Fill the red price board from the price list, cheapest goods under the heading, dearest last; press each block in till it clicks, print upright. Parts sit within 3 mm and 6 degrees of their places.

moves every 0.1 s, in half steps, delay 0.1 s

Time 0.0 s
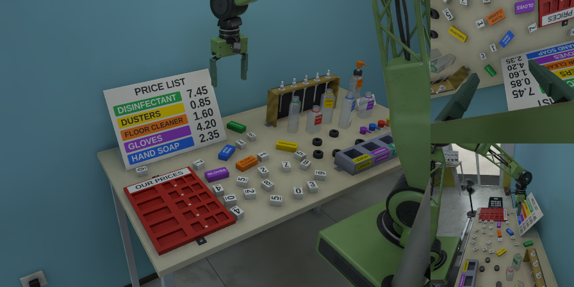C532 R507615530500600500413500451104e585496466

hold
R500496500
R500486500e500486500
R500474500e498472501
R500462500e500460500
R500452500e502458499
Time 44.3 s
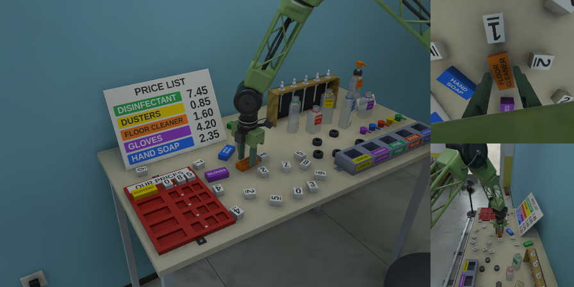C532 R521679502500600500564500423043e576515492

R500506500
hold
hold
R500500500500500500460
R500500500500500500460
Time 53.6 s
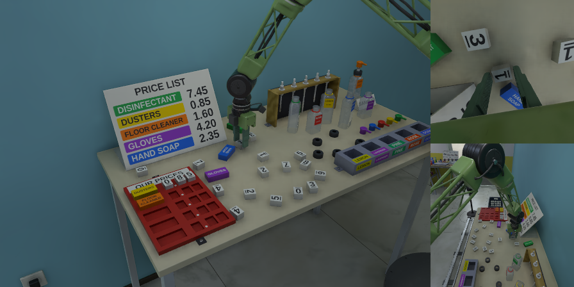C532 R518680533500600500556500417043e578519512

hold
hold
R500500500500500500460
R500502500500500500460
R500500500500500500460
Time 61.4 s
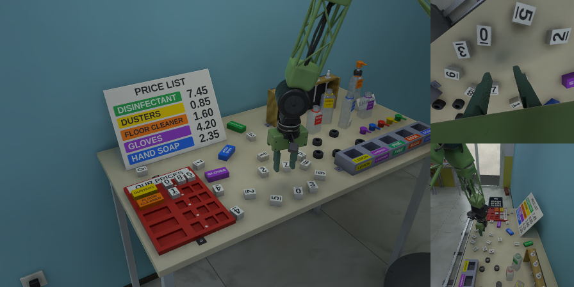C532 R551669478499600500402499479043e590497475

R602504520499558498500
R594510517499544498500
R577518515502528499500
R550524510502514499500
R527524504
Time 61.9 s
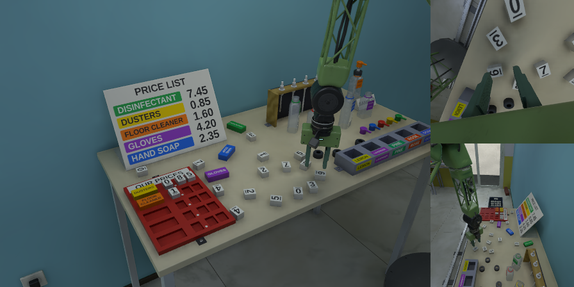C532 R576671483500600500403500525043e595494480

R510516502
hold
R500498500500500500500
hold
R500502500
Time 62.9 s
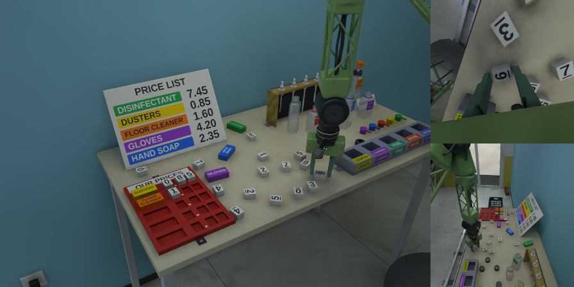C532 R579680483500600500404500527043e587500482

hold
hold
hold
R500500500500500500460
R500500500500500500460
R500500500500500500460
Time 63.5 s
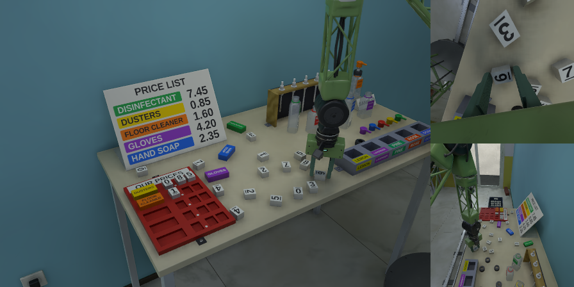C532 R579681483500600500404500527042e586502482

R500500500500500500466
hold
hold
hold
hold
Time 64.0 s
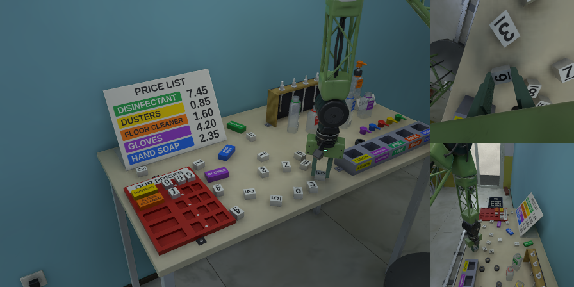C532 R579681483500600500404500527032e586502482

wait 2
R500482500
R496462500
R476446497500494500500
R448444491500482500500
R419458485500460500500
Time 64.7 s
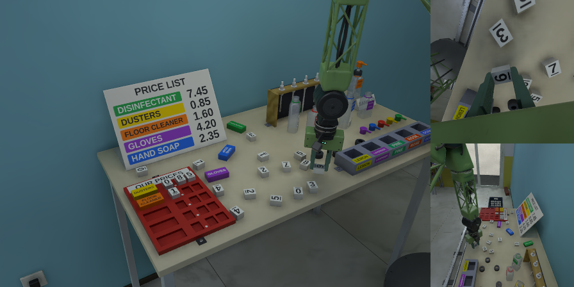C532 R576672483500600500403500524032e592496481

R399478482500442500500
R388496483500428500500
R388500483500422500500
R390500482498420501500
R387502481498420501500
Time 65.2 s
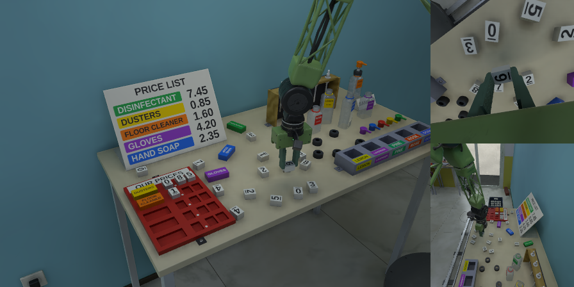C532 R548668478501600500406501465032e591496476

R388502483499420503500
R388502483501420502500
R390500482501420502500
R389500480500420500500
R390500482498420501500
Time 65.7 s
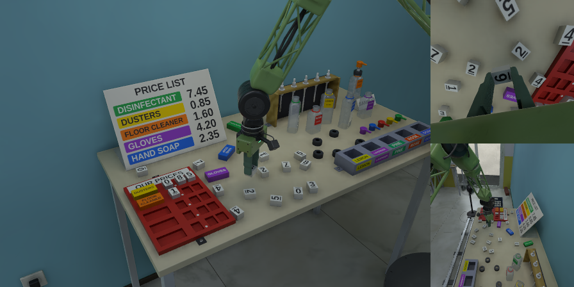C532 R519668473501600500454500411032e581506472

R388500483499420503500
R390502482499420503500
R389502480501422502500
R392504481500428500500
R397508483500440500500
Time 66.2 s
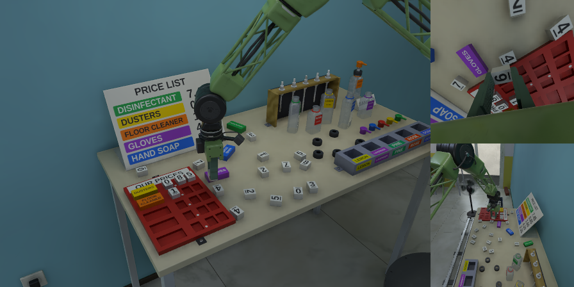C532 R489668469501600500525500403032e570520469

R413516488499460503500
R435524491499480503500
R463528494
R487528497500498500500
R500516500
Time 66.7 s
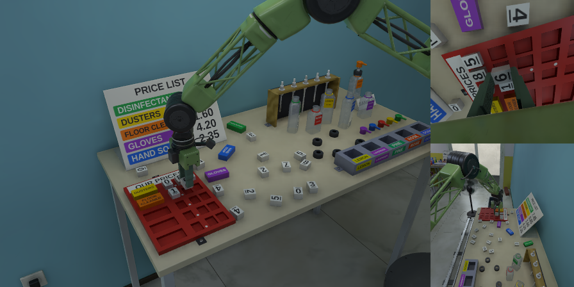C532 R472674466501600500548500413032e560535467

hold
hold
hold
R500506500
R500514500
R500518500
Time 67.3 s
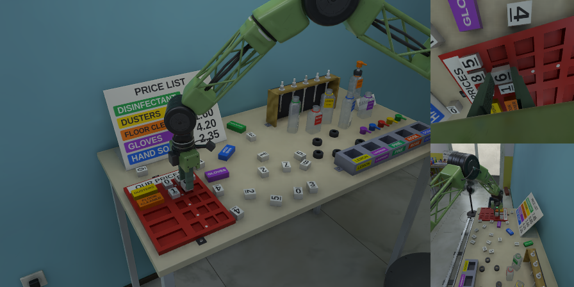C532 R472675466500600500549500413032e559536467

R500520500
R500522500
R500526500
R500526500
R500530500500500500500
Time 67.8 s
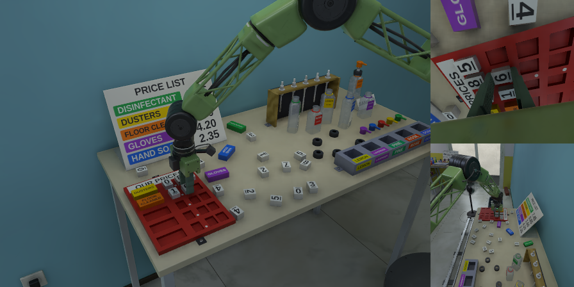C532 R472679466500600500549500413032e558539467

hold
R500526500
R500512500
R500498500
R500496500
hold
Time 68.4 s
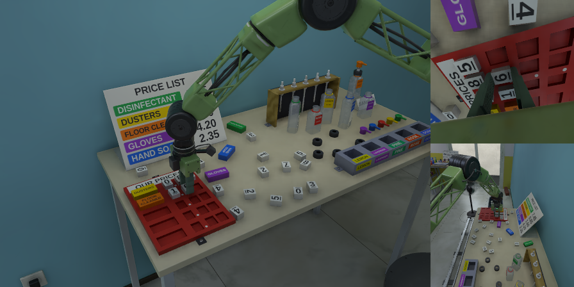C532 R472679466500600500549500413032e558539467

hold
R500496500500500500510
hold
hold
hold
hold
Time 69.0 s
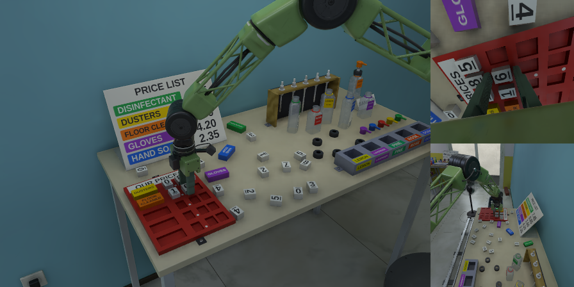C532 R472678466500600500549500413043e558538467

hold
R500486500
R496470502500502500500
R480458513500520500500
R459460525500540500500
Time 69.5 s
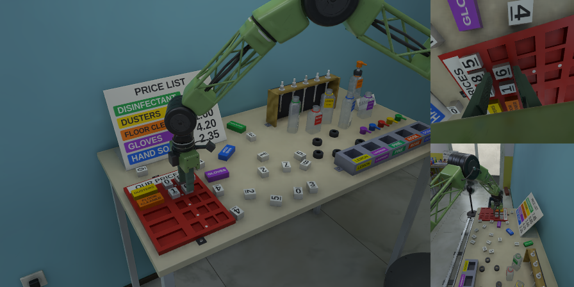C532 R471674466500600500547500412043e559536467

R445472537500562500500
R438484541500576500500
R434496542500584500500
R434500542500584500500
R434500542500584500500
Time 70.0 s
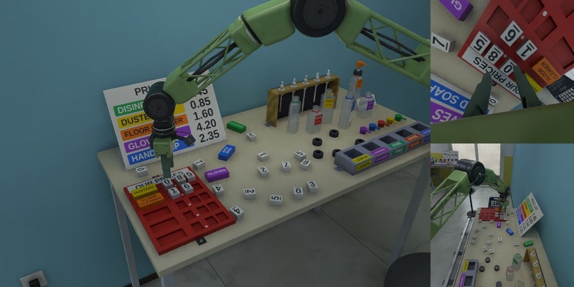C532 R456669476500600500485500401043e555544472

R432502543500584500500
R432504543501584502500
R434508542501582502500
R441514539501572502500
R449520533500558500500
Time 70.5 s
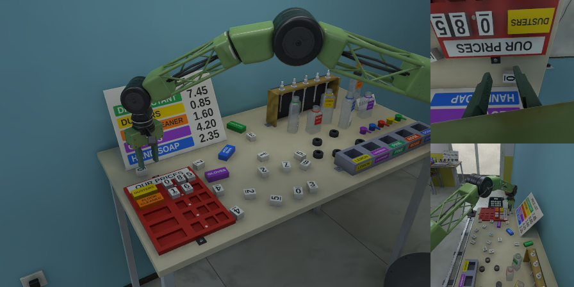C532 R439669488500600500421500439043e547564479

R466522522500534500500
R481524512501514502500
R493514504501504502500
hold
hold
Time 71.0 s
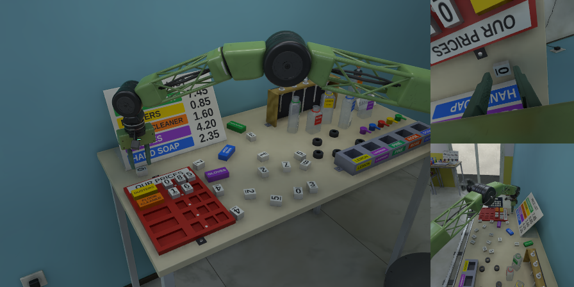C532 R432674492500600500409500458043e543579482

hold
R500516500
R500532500
R500534500
R500524500
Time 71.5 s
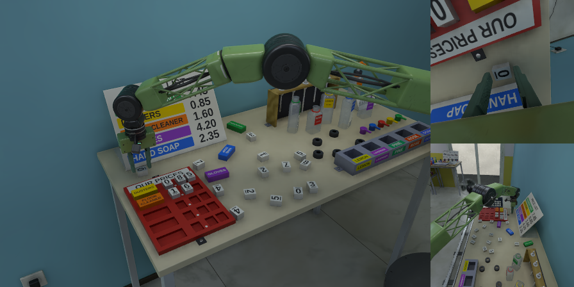C532 R432678492500600500410500457043e542581482

hold
R500506500
hold
hold
R498502501500500500460
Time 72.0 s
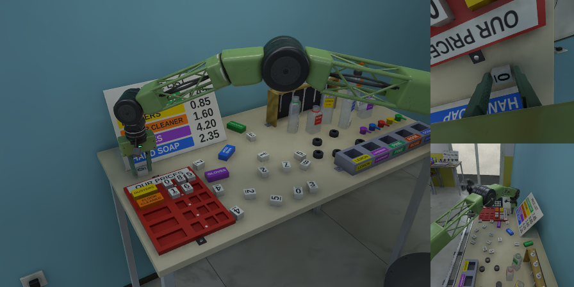C532 R432681492500600500410500457043e542583482

R500500500500500500460
R500500500500500500460
hold
hold
hold
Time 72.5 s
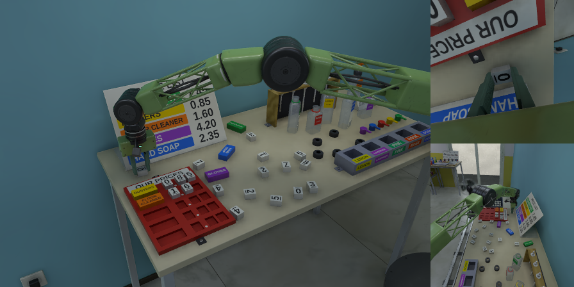C532 R432681492500600500410500457033e542583482

hold
hold
R500484500
R504466498500502500500
R521448492500514500500
R538442483500530500500
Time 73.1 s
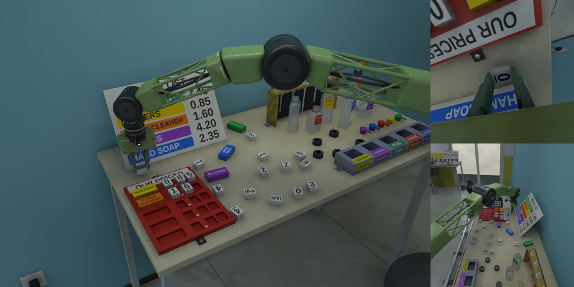C532 R432677492500600500409500458032e542580482

R560452472500552500500
R574476465500570500500
R579492462499578498500
R580496464499580498500
R578498465500578500500
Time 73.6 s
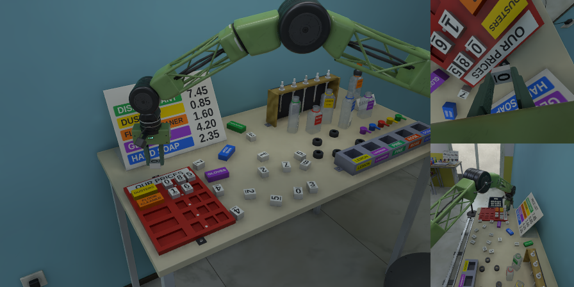C532 R448668485500600500400500507032e551553478

R578500465500578500500
R578498463499578498500
R578504463499578498500
R576508464499572498500
R566516471500552500500
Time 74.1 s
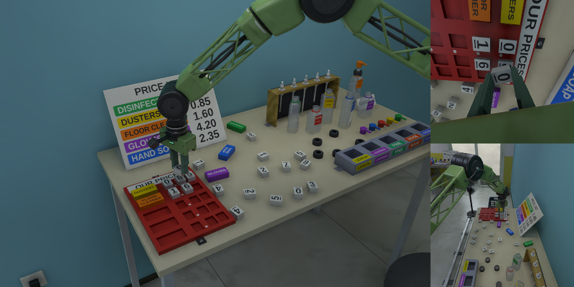C532 R469669475500600500430500571032e560535472

R548524480499530498500
R525528487499514498500
R506524495
hold
hold
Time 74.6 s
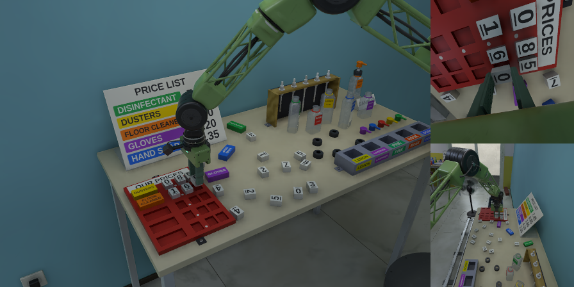C532 R479674470500600499451500587032e563531469

R500500500
hold
hold
hold
R501508502
R501516502
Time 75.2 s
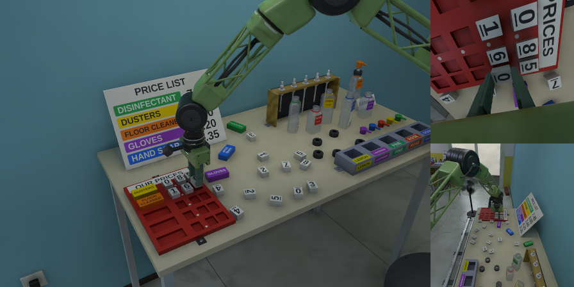C532 R479675470500600499451500587032e562531469

R500520500
R500520500
R500522500
R500524500
R500524500
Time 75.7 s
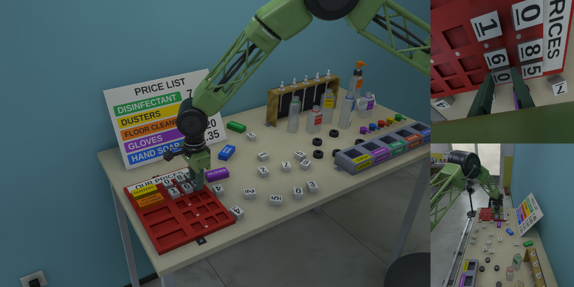C532 R479679470500600499451500587032e561534470

R500530500
hold
R500526500
R500512500
R500500500
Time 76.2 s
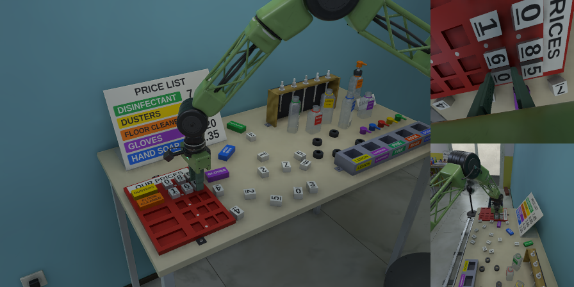C532 R479679470500600500451500587032e561534470

R500496500
hold
hold
R500496500500500500510
hold
hold
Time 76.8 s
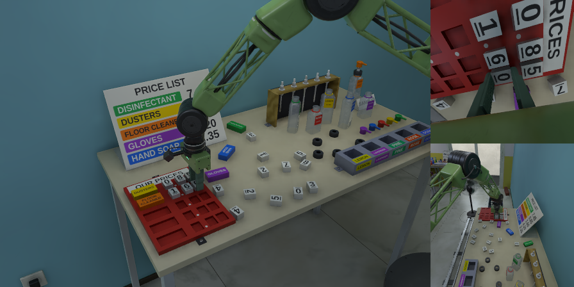C532 R479679470500600500451500587036e561534470

hold
hold
hold
R500482500
R503466505500498500500
R515454530500492500500
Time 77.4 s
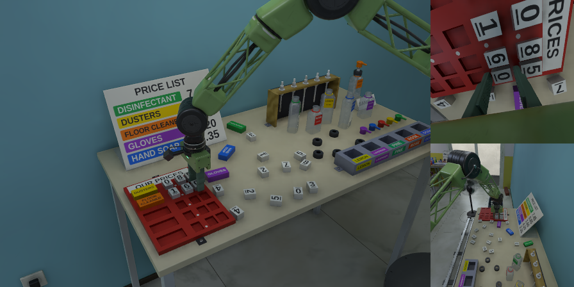C532 R479678470500600500451500587043e562533470

R530458559500482500500
R541470585500472500500
R548486594500466500500
R548498599500464500500
R551500600500464500500
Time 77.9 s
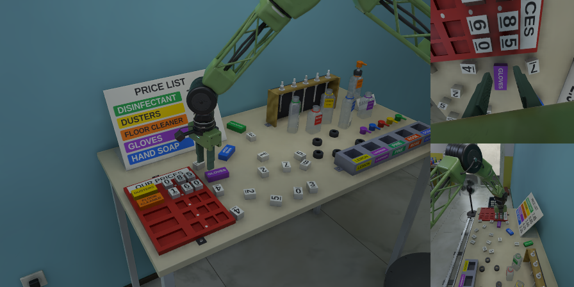C532 R488669486500600500435500576043e568523480

R551502600502464499500
R548504599502464499500
R545508589500468500500
R539518577500474500500
R526524552502484499500
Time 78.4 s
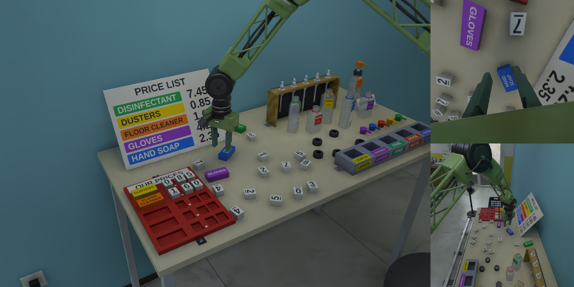C532 R500670512499600500414500552043e574518497

R514524527
R505516509
hold
R500500500
hold
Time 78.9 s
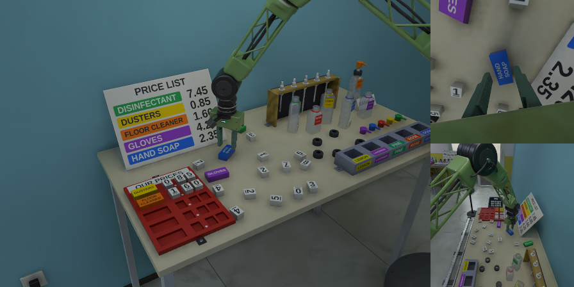C532 R504674519500600500411500545043e574520502

R500504500
R500516500
R498530501
R498532501
R500524500
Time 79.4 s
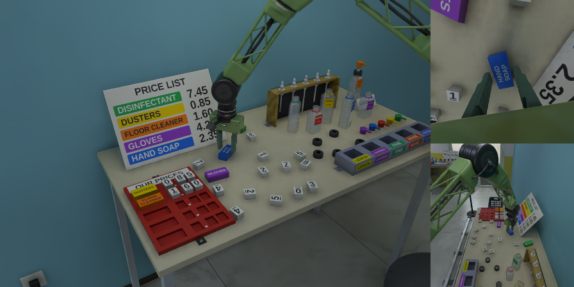C532 R504678519500600500411500546043e572522502

R502512499
hold
R500500500
hold
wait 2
R500500500500500500460
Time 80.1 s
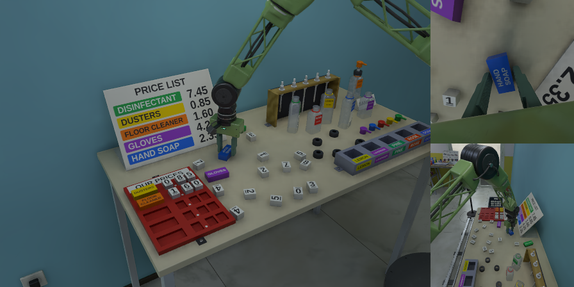C532 R504681519500600500411500546043e571525502

R500500500500500500460
R500500500500500500460
hold
hold
hold
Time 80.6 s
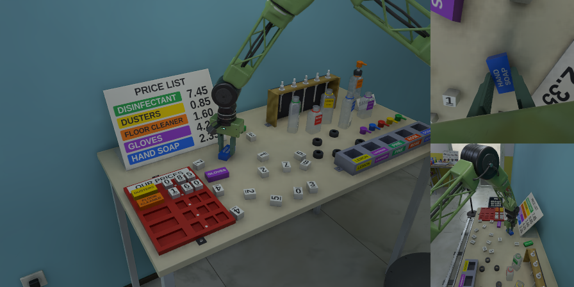C532 R504681519500600500411500546033e571525502

hold
hold
R500484500
R499466498500498500500
R490448485500492500500
R478444466499484498500
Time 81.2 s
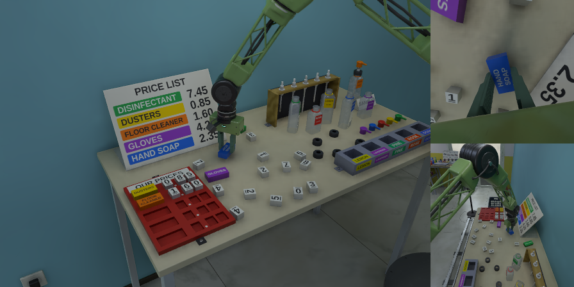C532 R504677519500600500411500545032e572522502

R461456441499460498500
R450474424500436500500
R446494415500422500500
R446498415498416501500
R444500416498412501500
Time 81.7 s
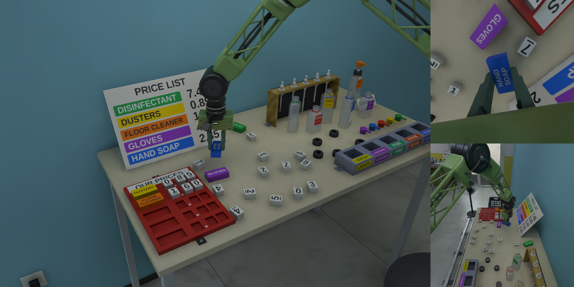C532 R494668504500600500400500504032e572520491

R444500416498412501500
R446500415500412500500
R446500415500412500500
R446500415500412500500
R446502415498412501500
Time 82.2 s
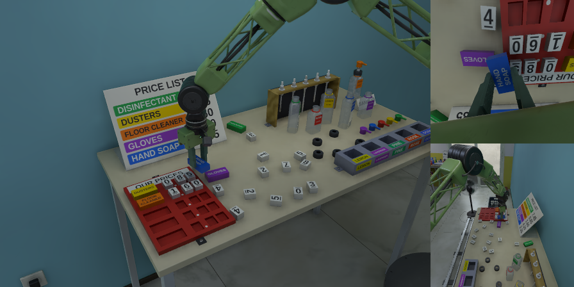C532 R479668481501600500429501430032e565528476

R446502415498414501500
R447500417498414501500
R446500415500412500500
R444500416501414502500
R447504417499422503500
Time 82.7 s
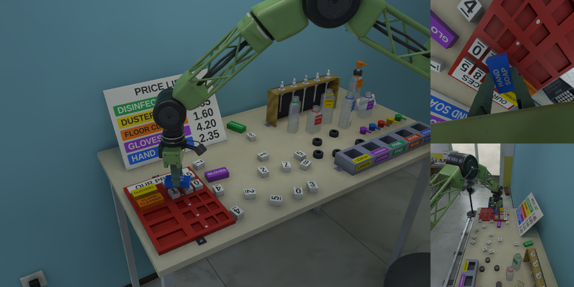C532 R465668459501600500501500400032e559538462

R449508423498436501500
R460518439500458500500
R470526455500480500500
R486528476
R495524494498498501500
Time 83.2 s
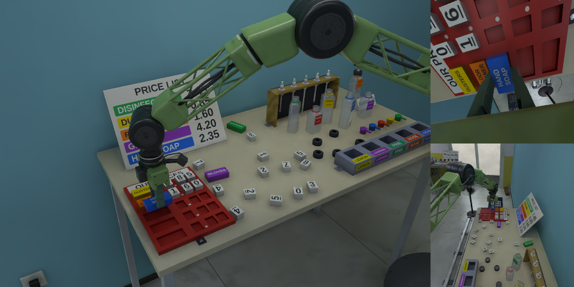C532 R453671441501600500548500412032e553551451

R500514500
hold
hold
hold
R500506500
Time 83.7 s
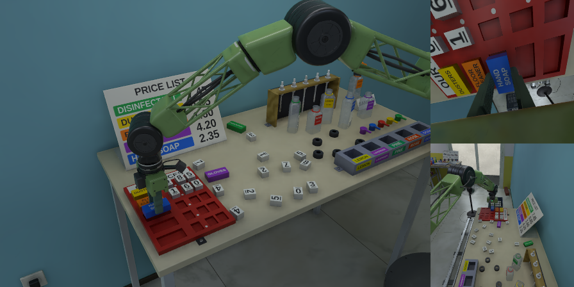C532 R452675440500600499549499413032e552554451

R500514500
R500520500
R500520500
R500528500
R500536500
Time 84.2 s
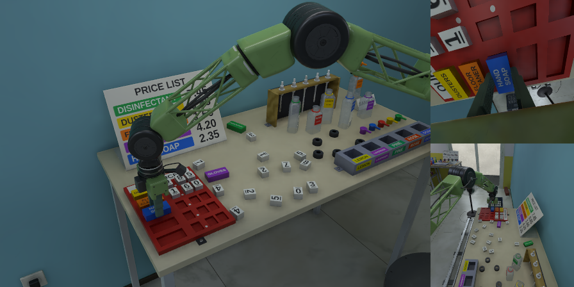C532 R452678440500600500549500413032e551556451

R500540500
R500546500
hold
R500540500
R500520500
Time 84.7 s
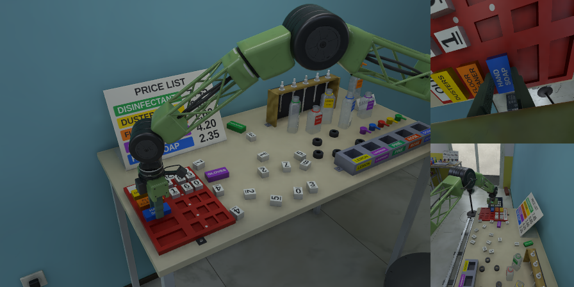C532 R452679440500600500549500413032e550557451

R500500500
R500494500
hold
hold
R500494500500500500510
hold
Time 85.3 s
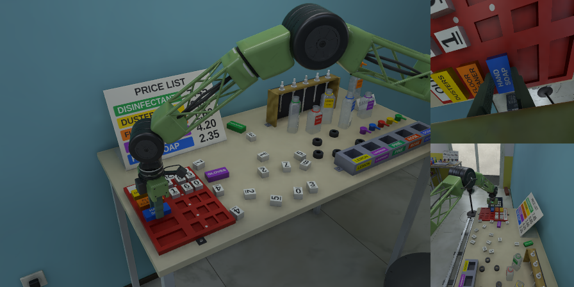C532 R452679440500600500549500413032e551556451

hold
hold
hold
hold
R500486500
R505470502500504500500
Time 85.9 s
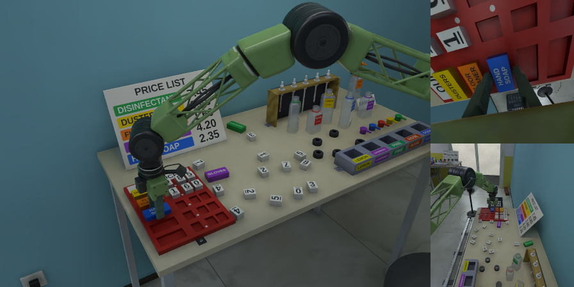C532 R452678440500600500549500413043e551556451

R530456510500516500500
R556456518502534499500
R577468524500556500500
R588486527500574500500
R591496530499582498500
